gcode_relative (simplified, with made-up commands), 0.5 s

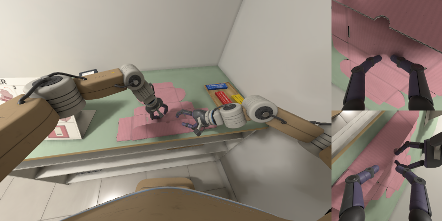R 406 -91 68, 40 62 -68, 37 57 74, 38, tips 0 -26 145, 0 29 147. L 477 9 22, 19 -29 -94, -49 80 -35, 20, tips 0 17 144, 0 -20 146. Base. Head -2 51. Camera 98 -3 529, 63 -2 -78, -3 -100 0

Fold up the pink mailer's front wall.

T1 G91 G1 X-57.3 Y-22.1 Z16.6 A4.3 B-2.6 C11.6 S62.6
T1 M100 (thumb) 0.0 -4.2 -1.2
T1 M100 (index) 0.0 5.6 0.0
T2 G91 G1 X0.4 Y-0.8 Z0.9 A0.1 B0.1 C-0.3 S48.0
T2 M100 (thumb) 0.0 -0.1 -1.1
